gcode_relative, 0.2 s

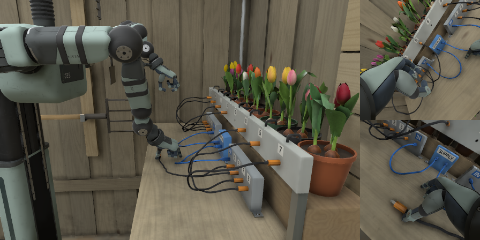R 432 101 810, -11 39 -91, 96 27 0, 57, tips 13 -7 104, 12 87 105, 5 37 62, -8 34 55. L 412 258 1039, 0 1 -100, -100 0 0, 13, tips 14 -22 91, 14 -57 92, 5 -37 63, -8 -34 56. Base. Camera 570 -791 1198, -10 96 -26, 99 10 -1

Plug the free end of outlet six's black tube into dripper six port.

T1 G91 G1 X-1.9 Y0.2 Z0.1 A0.0 B0.0 C0.0 S49.2
T1 M100 (thumb) 0.5 3.8 -0.6
T1 M100 (index) 0.2 -3.2 0.5
T2 G91 G1 X0.0 Y0.0 Z0.0 A0.0 B0.0 C0.0 S12.9
